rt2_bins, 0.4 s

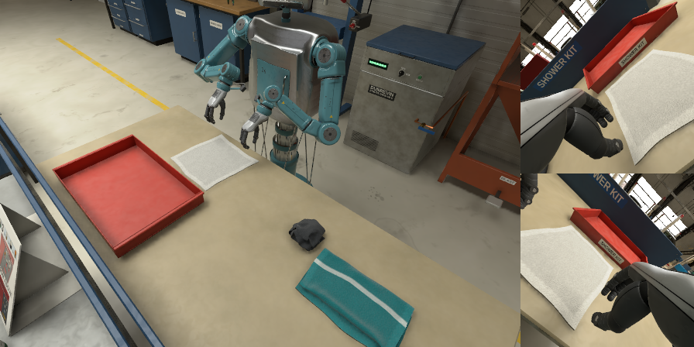R 373 -122 926, 4 0 -100, 100 0 4, 33, tips 15 23 124, 21 71 125, 4 71 125. L 394 124 926, 5 0 -100, -100 0 -5, 34, tips 15 -22 125, 21 -71 126, 4 -71 125. Base. Camera 1095 870 1675, -53 -52 -67, -70 71 1

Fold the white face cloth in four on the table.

0 128 130 120 128 128 126 166 128 128 128 128 128 128 128 128 128 127 128 120 128 128 126 165 128 128 128 128 128 128 128 128 128 128 128 128
